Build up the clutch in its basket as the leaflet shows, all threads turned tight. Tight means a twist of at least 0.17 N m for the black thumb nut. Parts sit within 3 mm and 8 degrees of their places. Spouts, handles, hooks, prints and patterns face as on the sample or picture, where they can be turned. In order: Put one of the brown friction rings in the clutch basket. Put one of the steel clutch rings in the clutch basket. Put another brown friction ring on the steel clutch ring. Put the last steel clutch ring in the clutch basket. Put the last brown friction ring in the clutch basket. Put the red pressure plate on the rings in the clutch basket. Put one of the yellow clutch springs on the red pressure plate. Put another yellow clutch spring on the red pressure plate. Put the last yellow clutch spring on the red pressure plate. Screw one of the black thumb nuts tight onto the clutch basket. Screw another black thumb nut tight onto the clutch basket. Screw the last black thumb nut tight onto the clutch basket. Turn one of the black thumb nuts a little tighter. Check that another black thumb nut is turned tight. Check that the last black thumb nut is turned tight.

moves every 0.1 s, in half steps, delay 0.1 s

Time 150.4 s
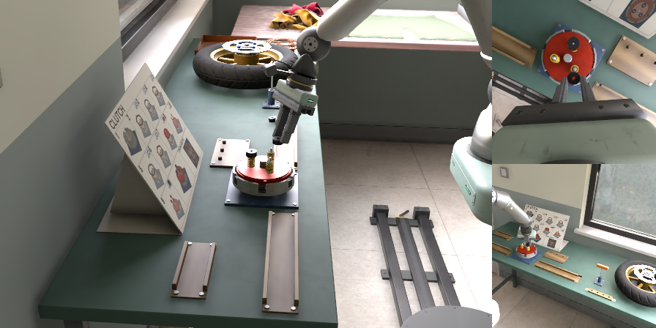C527 R519648577471594484452500588024e608536583

R487506496
hold
R500500500
hold
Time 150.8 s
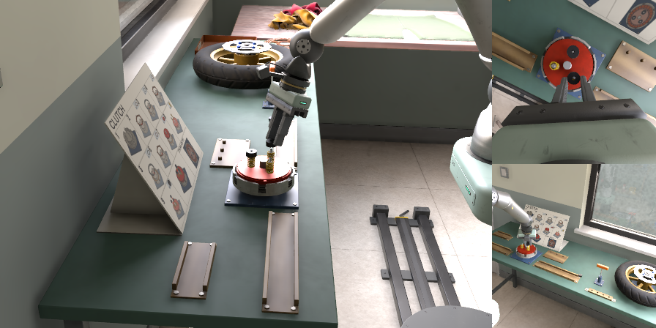C527 R517649576471594485452500588024e605538582

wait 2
R500506500
R500512502498500500500
R500514502
R500514500500502500500
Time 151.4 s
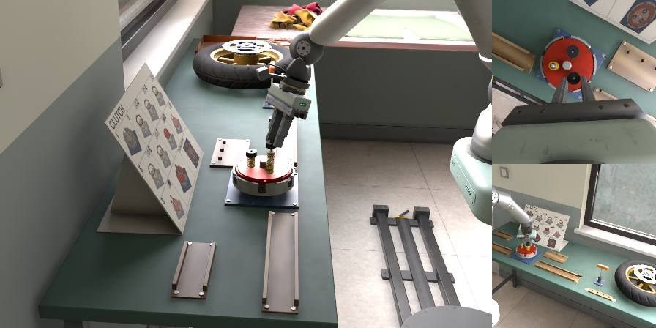C527 R517650576471594484452500588024e605538582

R502510498500512500500
R500506500500522500500
R500502500500530500500
R500502500500536500500
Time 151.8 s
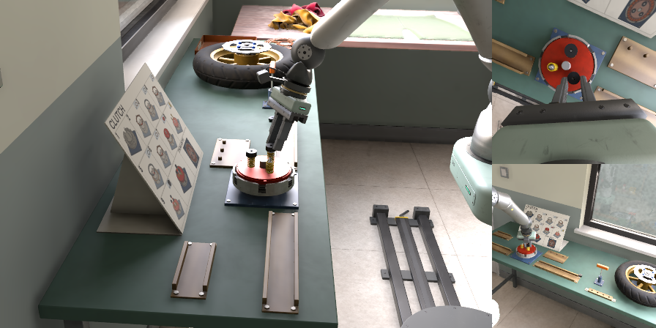C527 R517652576469594486460500592024e604538580

R500502500500536500500
R500500500500536500500
R500500500500536500500
R500500500500534500500
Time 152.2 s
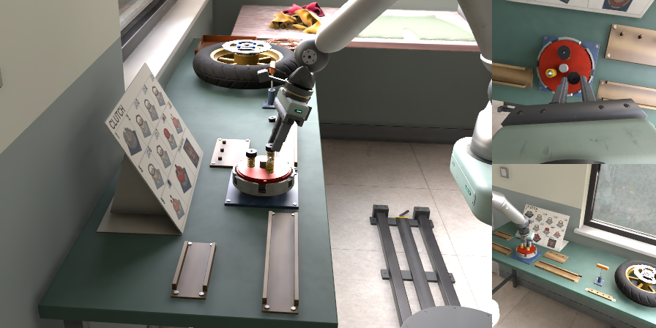C527 R517652575466594495486500599024e606538573

R500500500500520500500
hold
hold
R500500502500500500510
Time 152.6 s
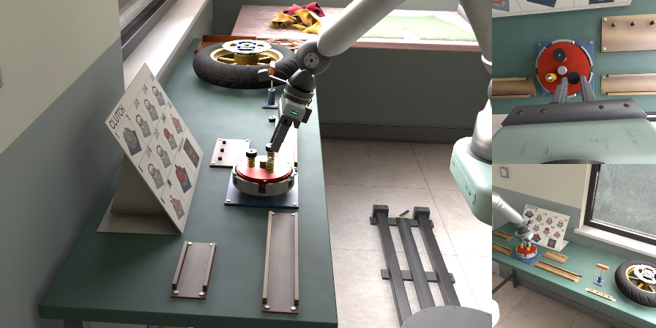C527 R517652575466594500502500600024e606539568

R500500502500500500508
R500500500
hold
R500500498502496498500
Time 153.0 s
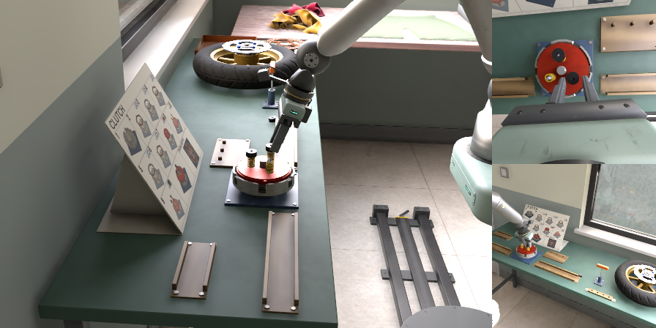C527 R517652575466594500502500600032e606539568

R498502500511468494500
R494502499521436491500
R492502499523422489500
R494502499523420489500
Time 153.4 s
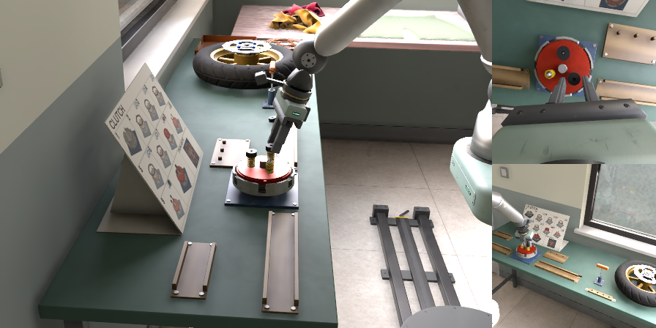C527 R517652575470595501477492597032e605539569

R496502501521422489500
R500500500519420489500e486506516
R500500500517420490500
R500502498517420490500
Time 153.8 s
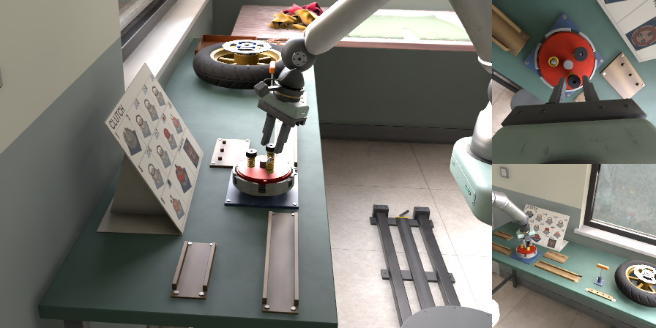C527 R516652575478598500424483563032e601541574

R498502500515420488500
R500502500513420488500
R500500502511418489500
R500500500509418489500
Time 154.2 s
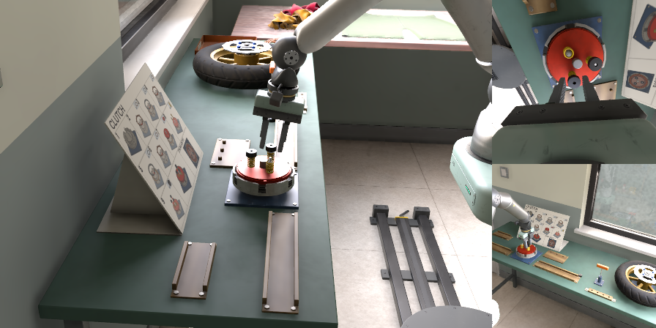C527 R516652575487599500401487505032e598543580

R500502500507418489500
R500502500505418489500
R500502500503418490500
R500502500501424490482
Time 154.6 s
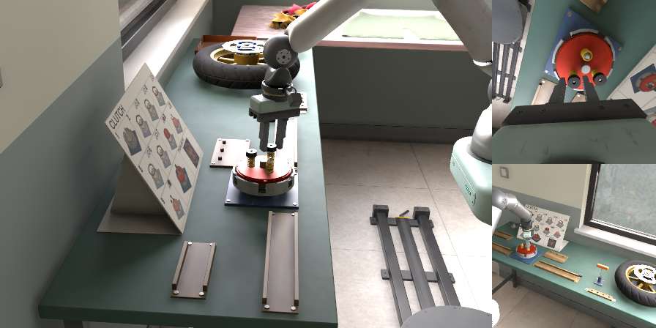C527 R516653575495600500417496444032e594546586

R500500500499454494500
R500500500500484498500
hold
R500500500500508500500
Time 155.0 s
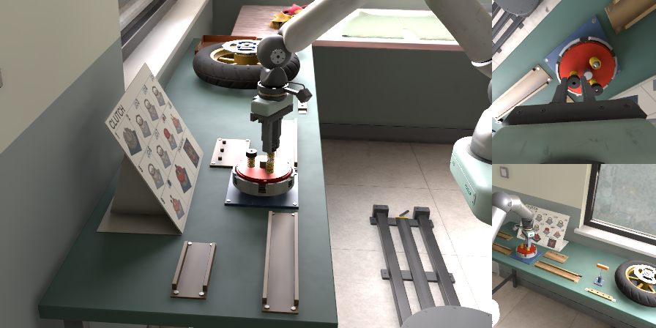C527 R516653575500600500443500418024e592548589

R500500500500546500500
R500500500500584500500
R500500500502598500500e503496463
R500500500502600500500
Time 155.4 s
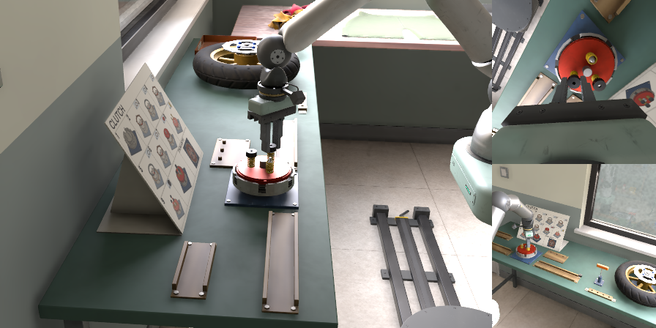C527 R516653575500600500419500442024e592547587

R500500500500602500500
R500500500500602500500
R500500500500602500500
R500500500500602500500
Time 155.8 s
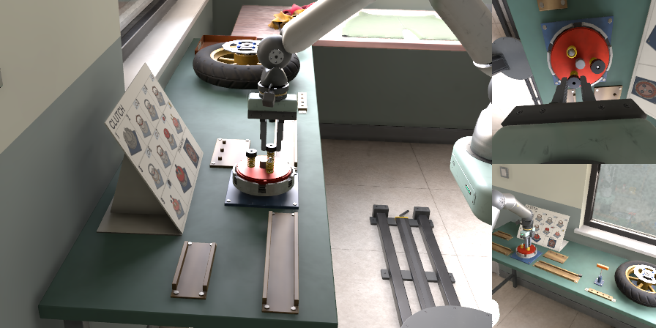C527 R516653575500600500401500516024e593547580

R500500500500602500500
R500500500500602500500e503506463
R500500500500602500500
R500500500500602500500
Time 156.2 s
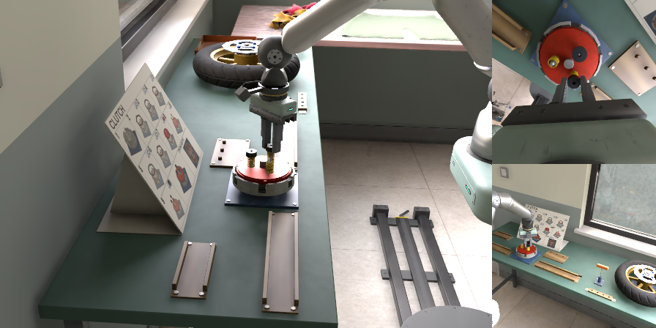C527 R516653575500600500442500581024e593548573

R500500500500602500500
R500500500500602500500
R500500500500602500500
R500500500500602500500
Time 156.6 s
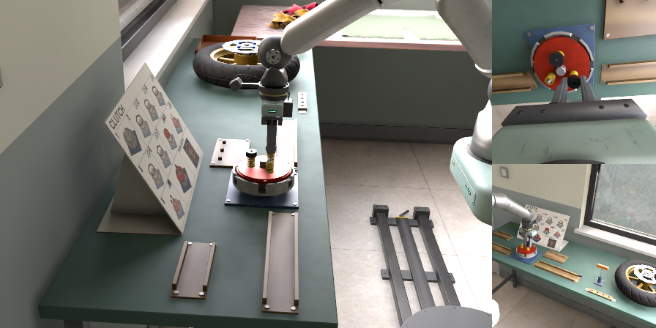C527 R516653575500600500517500599024e594549566

R500500500500602500500
R500500502500602500500e499514462
R500500502500602500500
R500500502500602500500
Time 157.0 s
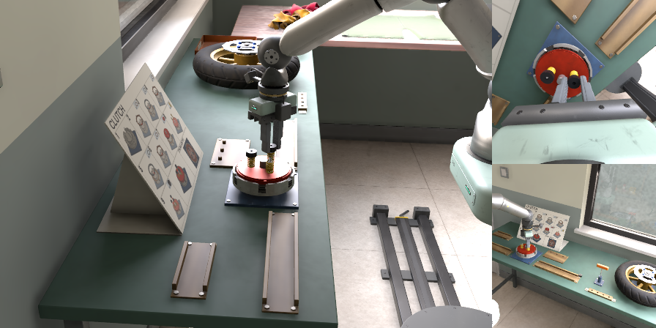C527 R516653575500600500582500557024e594551559

R500500502500602500500
R500500502502600500500
R500500502502600500500
R500500502500602500500
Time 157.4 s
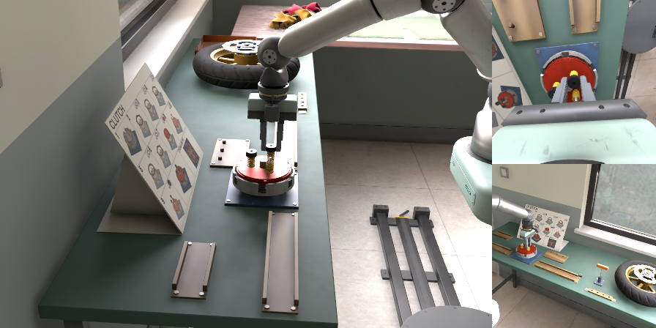C527 R516653575500600500599500483024e594555552

R500500502500602500500e499524466
R500500502500602500500
R500500502502602500500
R500500502500594500500
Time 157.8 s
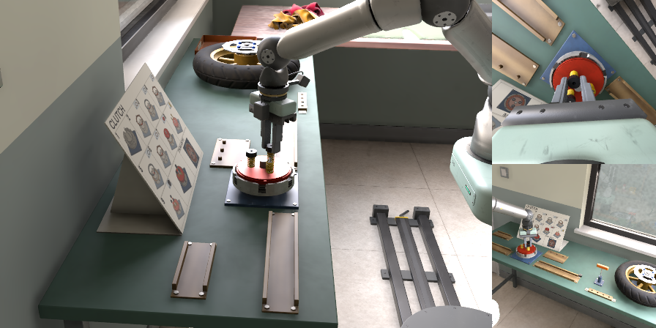C527 R516653575500600500557500418024e593560545

R500500502500558500500
hold
hold
R500500500500500500500
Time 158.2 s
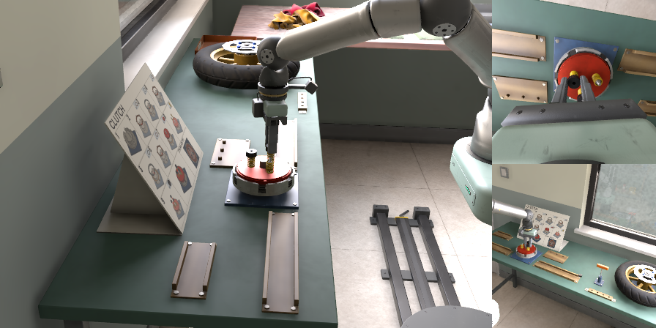C527 R516653575500600500515500401024e593562541

hold
R500500500502500500510
R500500500500500500508
hold
hold
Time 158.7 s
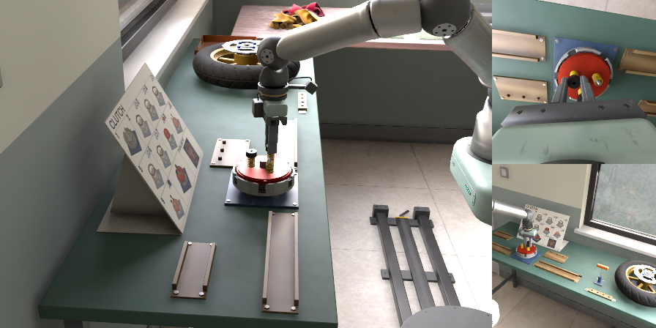C527 R516653575500600500515500401024e593562541

hold
hold
hold
hold
R500500500500492500500
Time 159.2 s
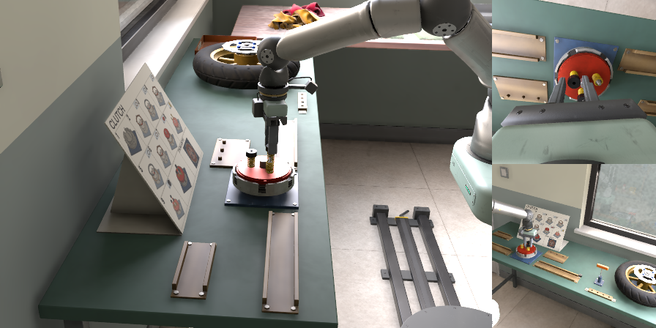C527 R516653575500600500515500401032e593562541

R500500500500454500500
R500500502500414500500
R500498502500396500500e501480524
R500498500500392500500
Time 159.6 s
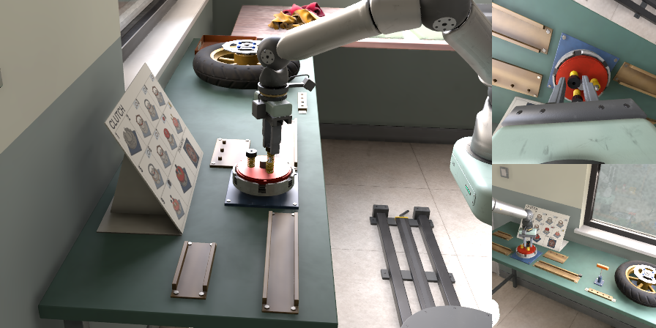C527 R516653575500600500548500412032e593560544

R502500498500392500500
R500500500500394500500
R500500500500394500500
R500500500500392500500
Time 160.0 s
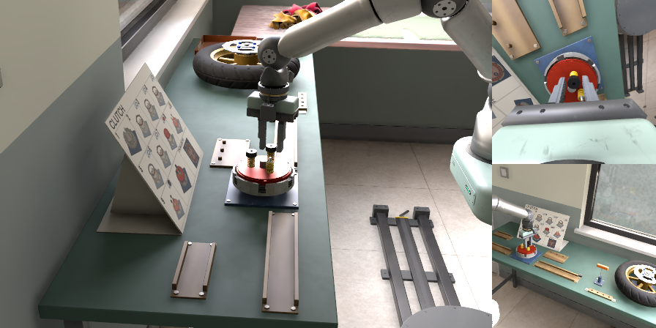C527 R516653575500600500597500476032e594555551

R500500500500392500500
R500500500500392500500
R500500500500394500500
R500500500500394500500e499490526
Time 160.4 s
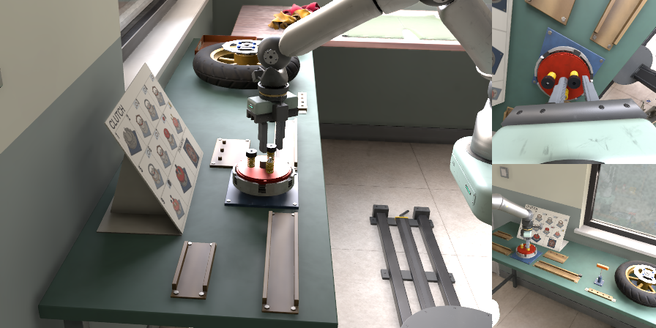C527 R516653575500600500583500556032e594551559

R500500500500392500500
R500500500500392500500
R500498502500394500500
R500500500500394498500
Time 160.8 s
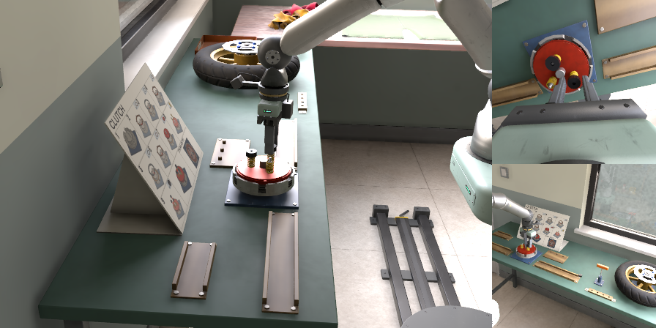C527 R516653575499600500515500599032e594549566

R500500500500392500500
R500500500500392500500
R502500500500394500500
R500500500500394500500e499498524
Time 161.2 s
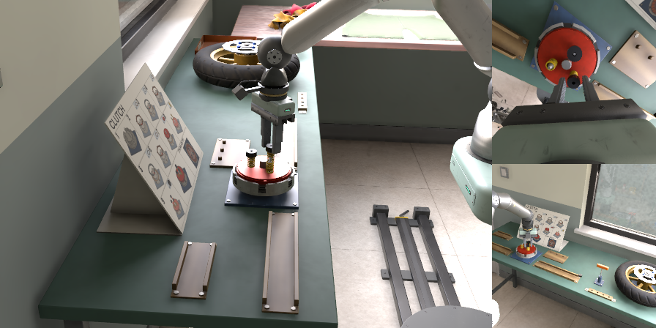C527 R516653575500600500437500578032e593547574

R500500500500394500500
R500500498500400500500
R498500500500438500500
R500500500
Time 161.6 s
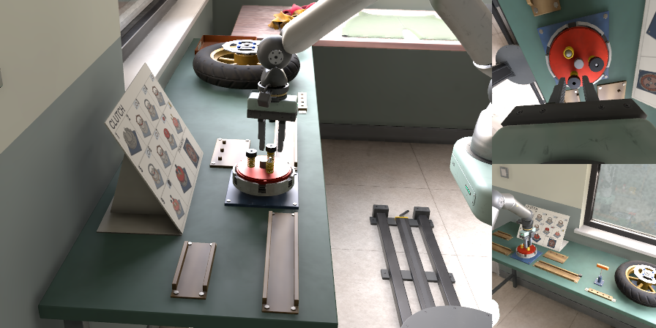C527 R516653575500600500400500508032e593547580

hold
R500500500500500500482
hold
hold
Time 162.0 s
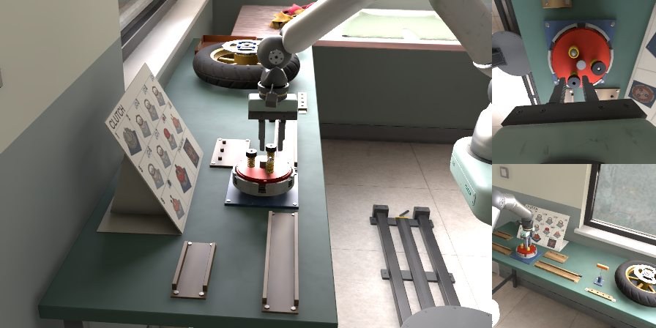C527 R516653575500600500400500499024e593547581

hold
R500500500500508500500
R500500500500548500500
R500500500500588500500
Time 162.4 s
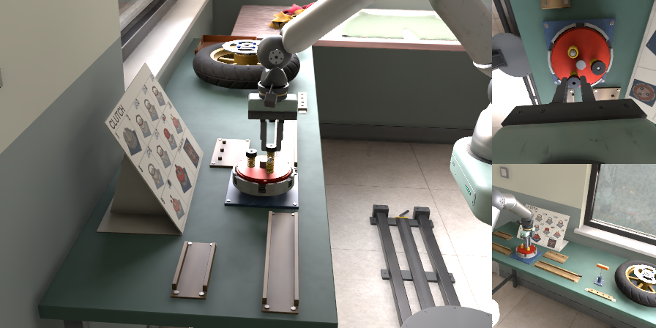C527 R516653575500600500400500507023e593547580

R500500500500604500500
R500500500500608500500
R500500500500608500500
R500500500500608500500e503506461
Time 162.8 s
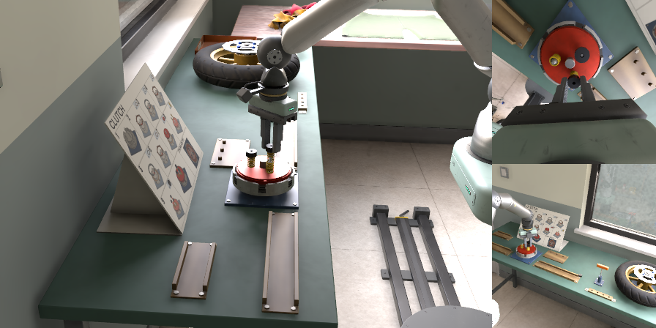C527 R516653575500600500436500576023e593548575

R500500500500608500500
R500500500500608500500
R500500500500608500500
R500500500502606500500
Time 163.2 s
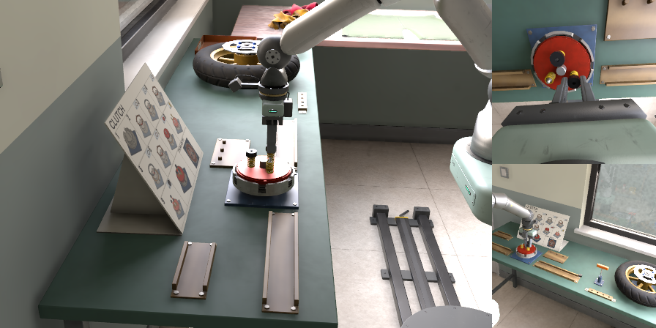C527 R516653575500600500513500599023e594549567

R500500500502608500500
R500500500500608500500
R500500502500606500500e501514462
R500500502502606500500
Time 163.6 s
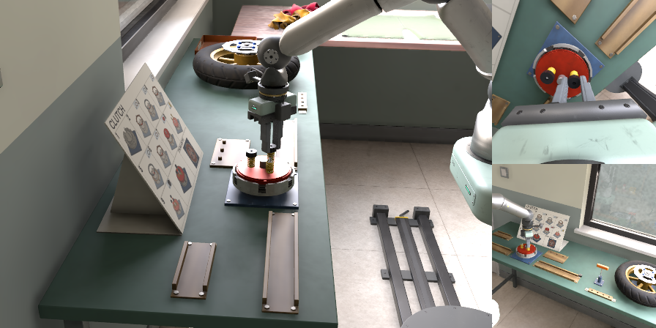C527 R516653575500600499582500557023e594551560

R500500500502608500500
R500500500500608500500
R500500500500608500500
R500500502502608500500
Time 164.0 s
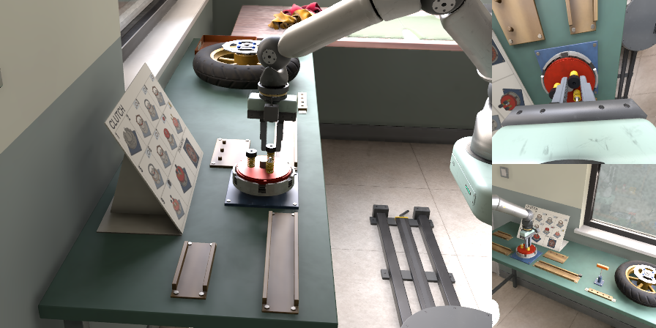C527 R516653575500600500597500477023e594555552

R500500502500608500500
R500500500500608500500e499526464
R500500500502608500500
R500500500502608500500
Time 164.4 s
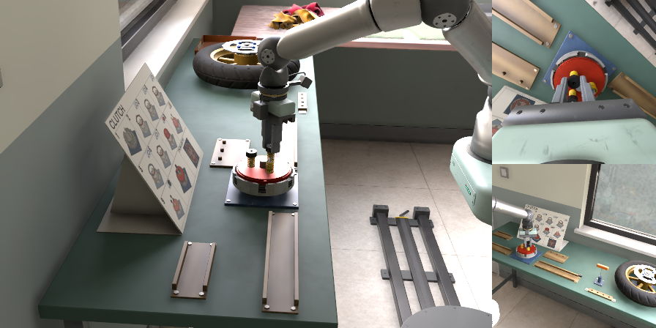C527 R516653575500600500548500413023e593559545

R500500500500608500500
R500500500500600500500
R500500500500562500500
hold
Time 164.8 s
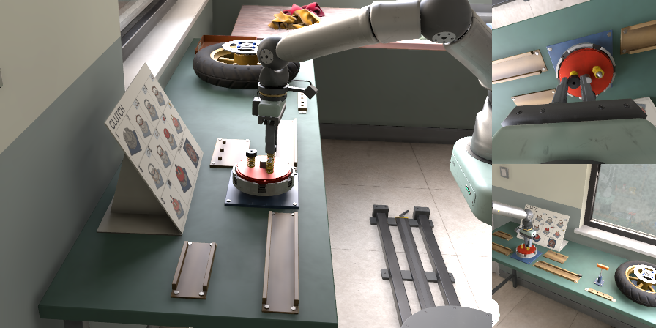C527 R516653575500600500475500403023e593565538

hold
hold
R500500500500500500510
R500500500500500500509
hold
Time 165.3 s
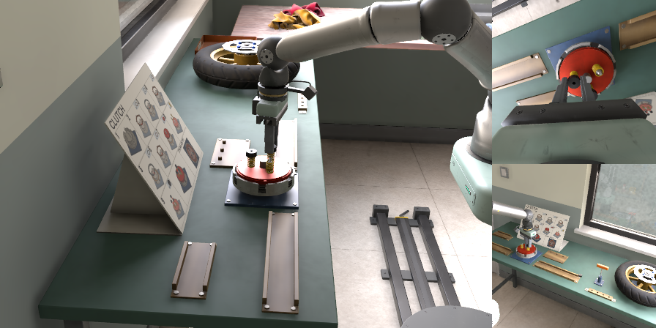C527 R516653575500600500471500404028e593566538

hold
R500500500500476500500e500500500
R500500500500432500500
R500500500500402500500
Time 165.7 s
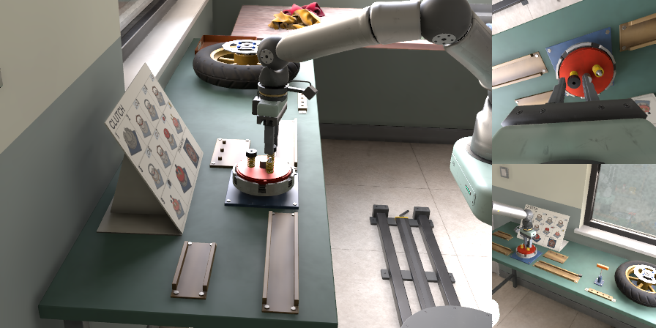C527 R516653575500600500479500402032e593566538

R500498502500394500500
R500500500500392500500
R500500500500392500500
R500500500500394500500e499480526
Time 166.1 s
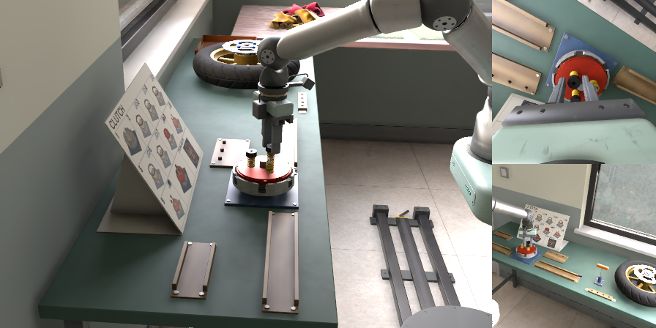C527 R516653575500600500554500416032e593560545

R500500500500394500500
R500500500500392500500
R500500502500394500500
R500500500500394500500
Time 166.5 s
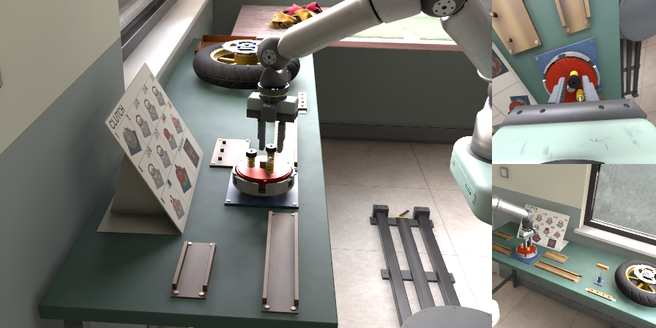C527 R516653575500600500599500484032e594555551

R500500500500392500500
R500498500500392498500
R500500500500394498500e499492526
R500500500500394500500
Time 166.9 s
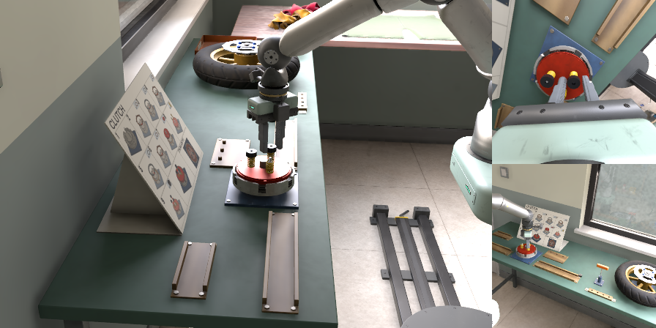C527 R516653575500600500579500562032e593551560

R502500500500394500500
R500500500500394500500
R500500500500394500500
R500500500500394500500
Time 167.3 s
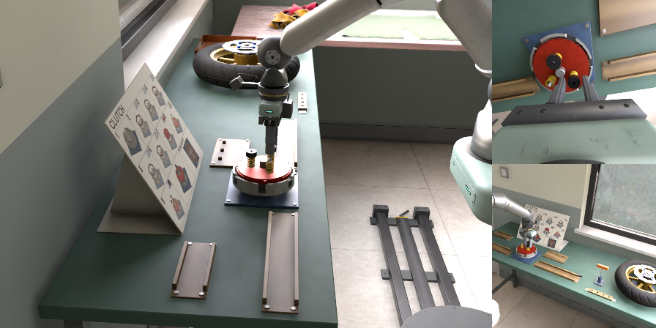C527 R516653575500600500508500600032e593549566

R500500500500392500500
R500500500500392500500
R500500500500394500500e497498527
R500500500500394498500
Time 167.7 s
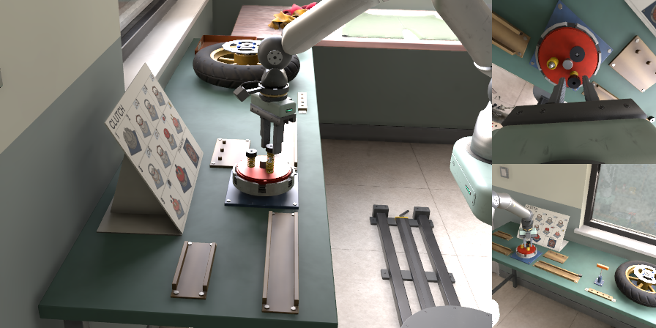C527 R516653575500600500432500573032e593547574

R500500500500394498500
R500500502500418500500
R500500500500462500500
R500500498500492500500
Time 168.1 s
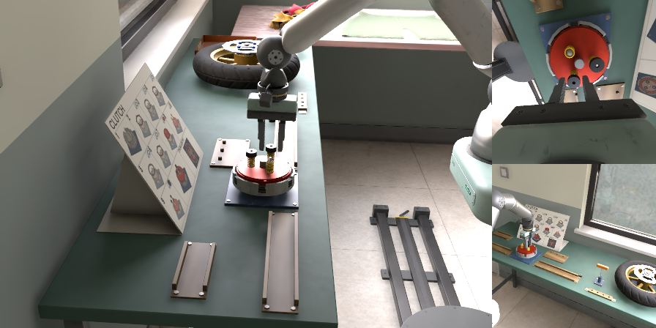C527 R516653575500600500400500507032e593547580

hold
R500500500500500500482
hold
hold
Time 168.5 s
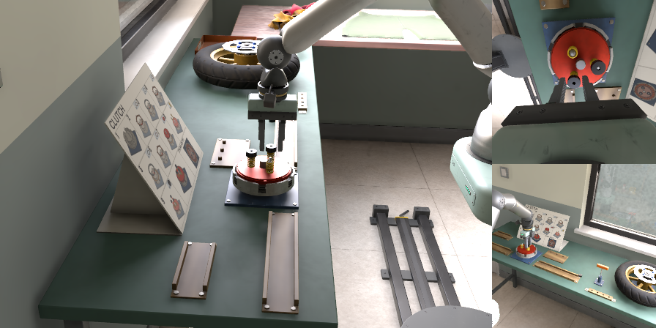C527 R516653575500600500400500503024e593547580

hold
R500502500500526500500
R500502500500570500500
R500502500500598500500
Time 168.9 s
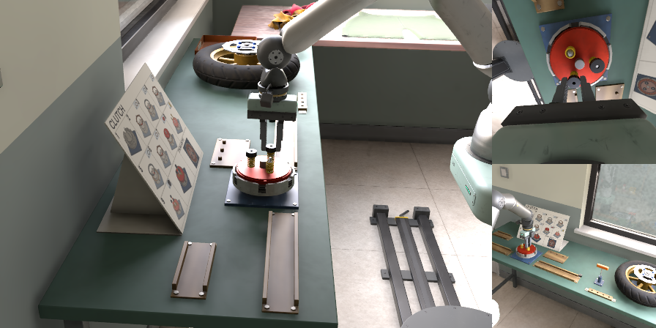C527 R516653575500600500402500519024e593547580

R500502500500606500500
R500502500500608500500e503504461
R500502500500608500500
R500502500500608500500
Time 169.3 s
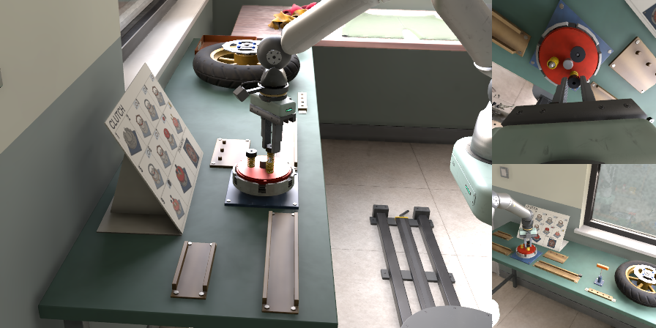C527 R516653575500600500447500585023e593548573

R500502500500608500500
R500502500500608500500
R500502500500608500500
R500502500500608500500
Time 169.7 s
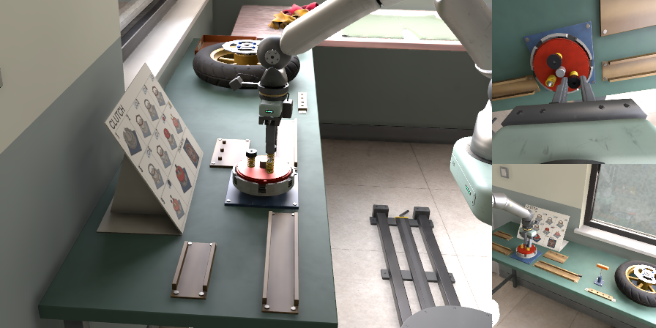C527 R516653575500600500527500596023e593549566

R500502500500608500500e501514462
R500502500502608500500
R500502500502608500500
R500502500500608500500
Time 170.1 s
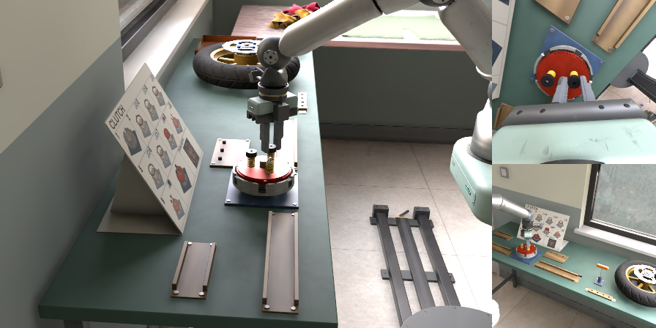C527 R516653575500600500589500545024e594552558

R500500500500608500500
R500500500500608500500
R500500500500608500500e499522462
R500500500500606500500
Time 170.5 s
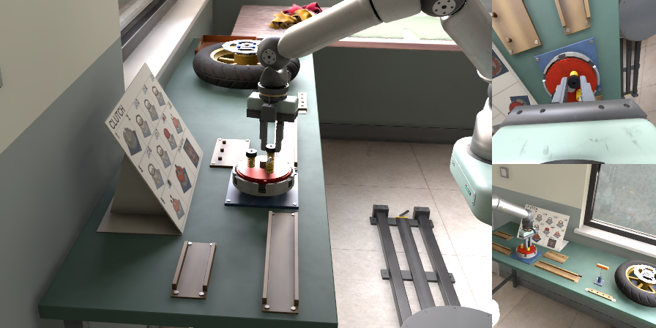C527 R516653575500600500593500464023e594555551

R500500500502606500500
R500500500502608500500
R500500500500608500500
R500500500500608500500
